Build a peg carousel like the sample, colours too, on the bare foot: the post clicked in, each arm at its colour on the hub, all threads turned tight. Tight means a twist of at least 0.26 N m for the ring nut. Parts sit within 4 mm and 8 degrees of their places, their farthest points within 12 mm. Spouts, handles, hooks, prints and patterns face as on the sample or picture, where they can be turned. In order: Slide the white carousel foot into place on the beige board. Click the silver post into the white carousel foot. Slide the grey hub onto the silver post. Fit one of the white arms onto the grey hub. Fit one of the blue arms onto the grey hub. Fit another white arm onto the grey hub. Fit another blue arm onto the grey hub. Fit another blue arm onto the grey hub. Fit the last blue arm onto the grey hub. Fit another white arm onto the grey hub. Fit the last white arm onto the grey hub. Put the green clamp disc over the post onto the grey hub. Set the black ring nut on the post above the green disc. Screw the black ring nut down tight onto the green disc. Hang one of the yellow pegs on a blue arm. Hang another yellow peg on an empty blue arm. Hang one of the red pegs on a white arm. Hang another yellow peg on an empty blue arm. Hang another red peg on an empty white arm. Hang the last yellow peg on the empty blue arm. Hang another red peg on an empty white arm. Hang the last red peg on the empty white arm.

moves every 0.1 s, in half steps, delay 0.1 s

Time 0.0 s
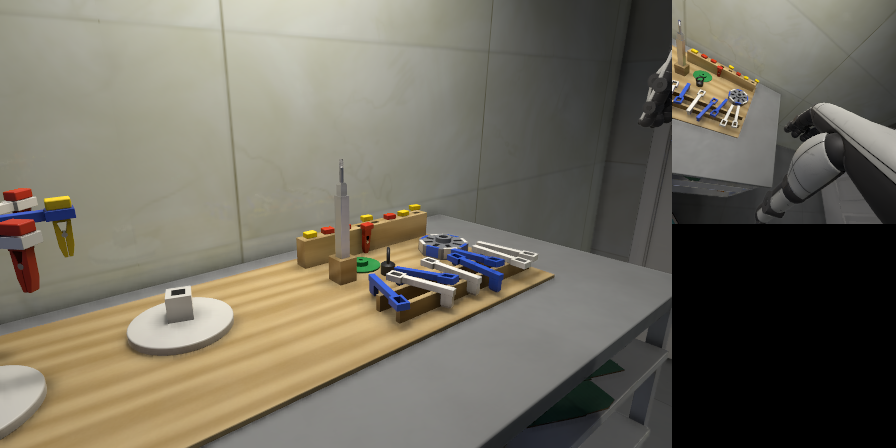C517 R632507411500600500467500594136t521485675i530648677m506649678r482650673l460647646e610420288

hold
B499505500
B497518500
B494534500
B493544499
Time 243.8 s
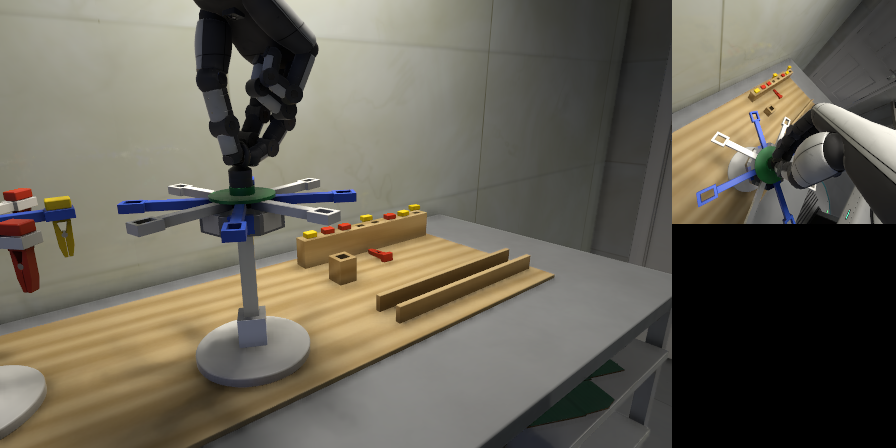C517 R469511375488598484560520577003t516552677i532573676m512579677r486561579l469560572e551434307

R502494494499490502500t498499499i499499499m501504500
R502494494t499496499i500505499m500506500r500499502l500499502
R503492497t503493500i501510501m498505501l501496504
R503490497t505495501i501512501m497503501r500497508l501498506
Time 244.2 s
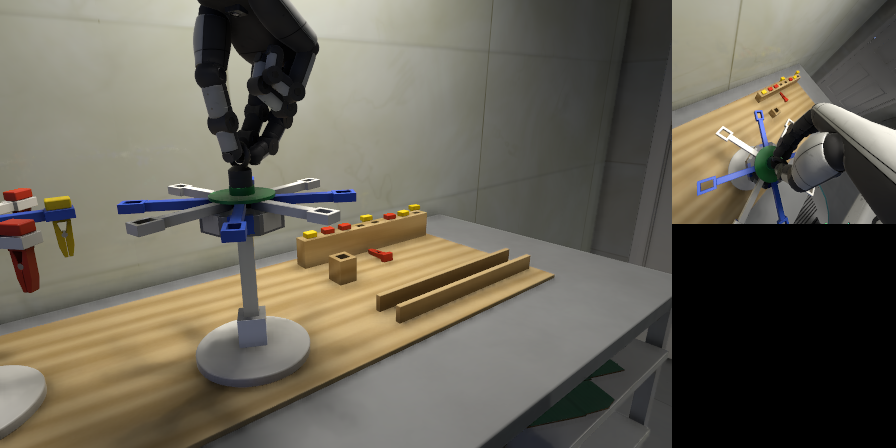C517 R469510375488598483556520580013t516548676i532579676m512586677r486560581l468558574e552433307

R502482499i501509502r500498506l501498508
R502472499t503500500i501503501
R502458499t502501500m499500500r500500503l501499506
R502448499r500500503l501500502
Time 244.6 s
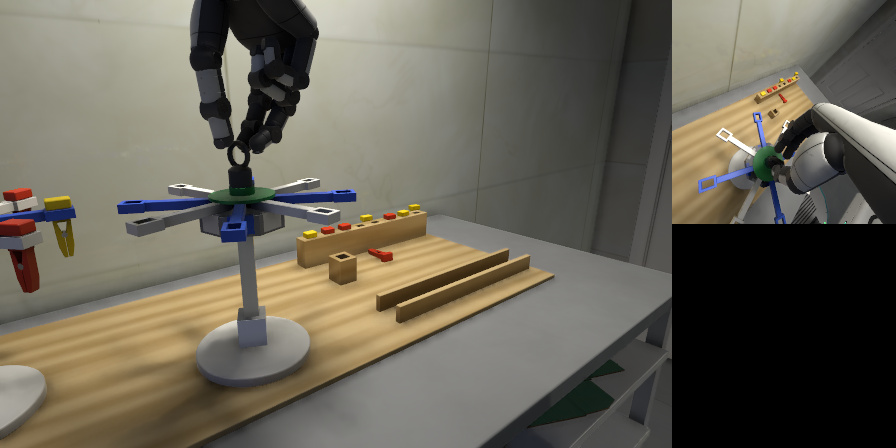C517 R469504375488598483556521580020t521546676i533587678m509587678r486558588l469556582e553433306

R502452499r500500503l501500502
R502462499r500500503
R502480499r500500503
hold
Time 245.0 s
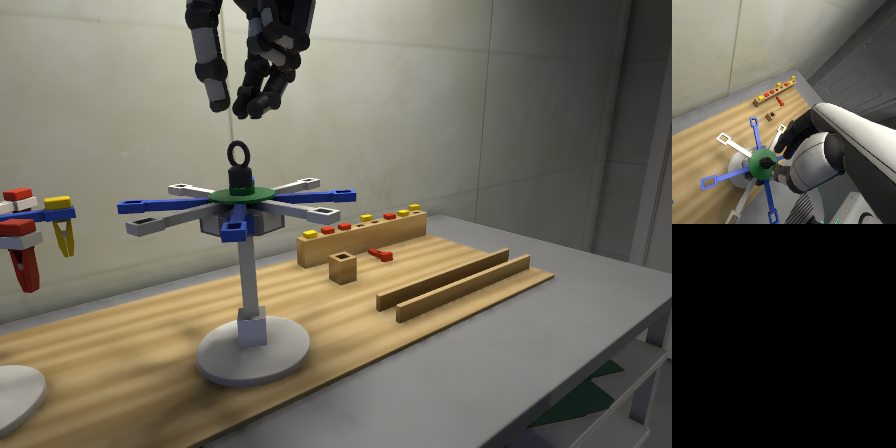C517 R469496375488598484556520580020t521546676i534587678m509587678r486558592l470556584e553433307

Rr500499502
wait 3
R502500499
hold
hold
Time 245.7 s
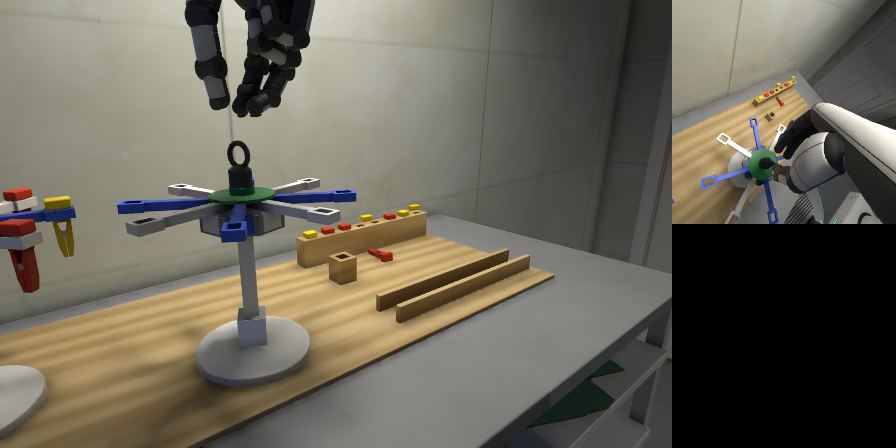C517 R469496375488598483556521580020t521546676i534587678m509587678r486557594l470556584e553433307

hold
Rt500498501i500503502
Rt500485503i499518504m499490492
Rt500464504i498539504m498474465
Rt500454500i494549498m499476444
Rt500455495i490540494m501489445
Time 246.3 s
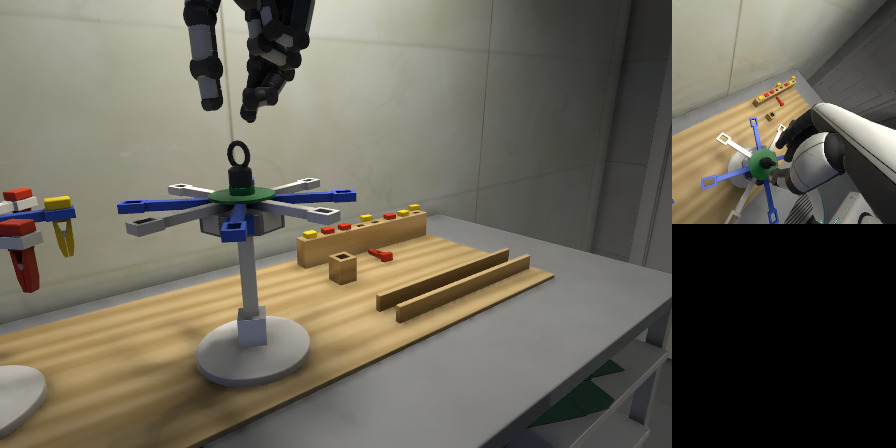C517 R469496375488598483556521580050t521520681i532618683m507565653r486557594l470556584e553433307

Rm502499470
Ri494508497m501500489
Rm500501494
hold
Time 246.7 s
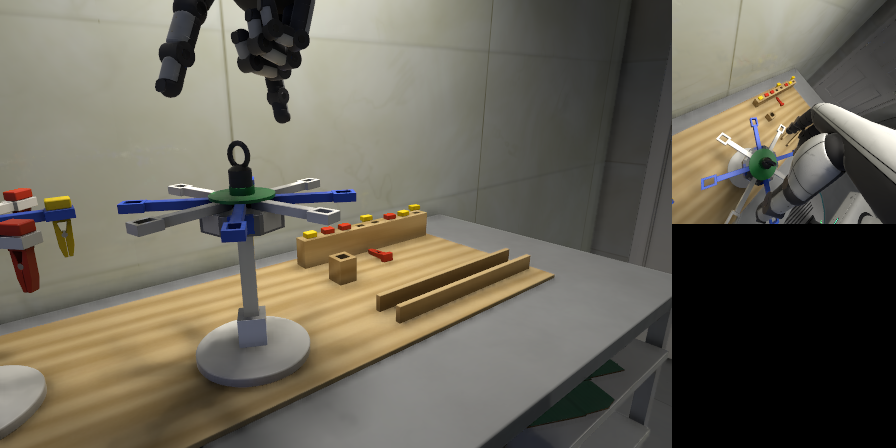C517 R469496375488598483556521580098t521485675i522648676m509560610r486557594l470556584e553433307

hold
R503484503500498500500t500510502i500489502
R505474510500496500500t500516502i500483502
R513486525502492501500t500515501i500484501
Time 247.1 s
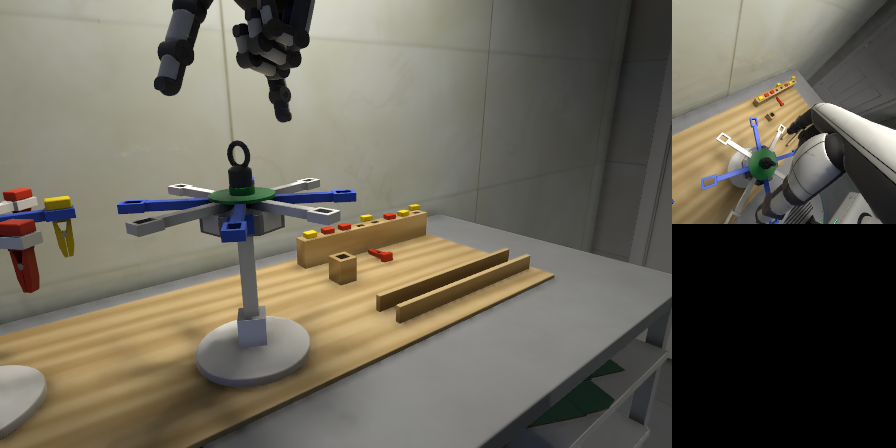C517 R469494375488598483556520581090t521490677i521641678m508562606r486557594l470556584e552433307

R521510542502488499500t500510500i500488500
R530530566502480499500t500509500i500489500
R539542585504474499500t500511500i500488500
R544550597504472499500t500510500i500488500
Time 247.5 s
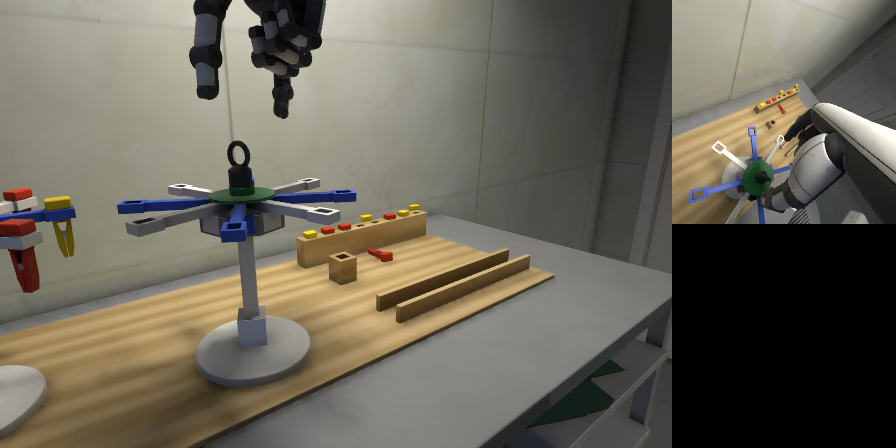C517 R474498387492598483545519587065t521506677i521622678m508562606r486557594l470556584e555433310

R545552601507470498500t500509500i500488492
R546554604509470498500t500509499i500488484
R547554602508470500500t500509495i502489480
R548554602508470500500t500509489i502490487
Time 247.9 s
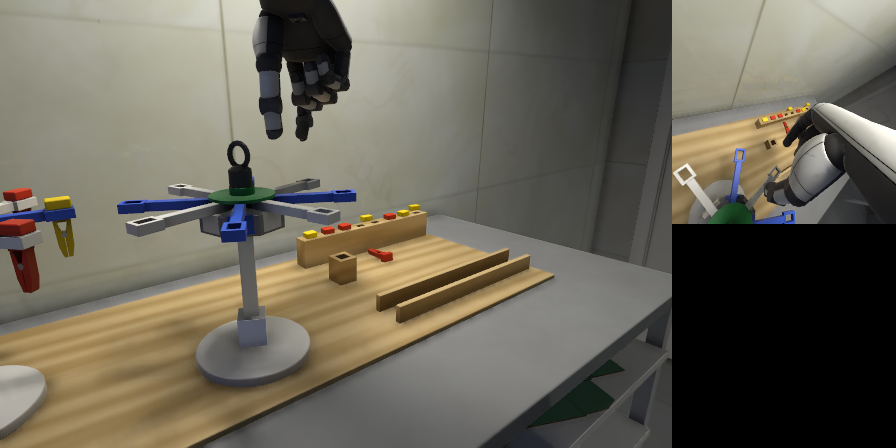C517 R483510409498599485525515596043t521519676i522604665m508562606r486557594l470556584e558434318

R548554602508470500500t501509483i502490495
R547552602510470503500i501492499
R546554604510468503500t502508489
R548554604510468503500t502511495
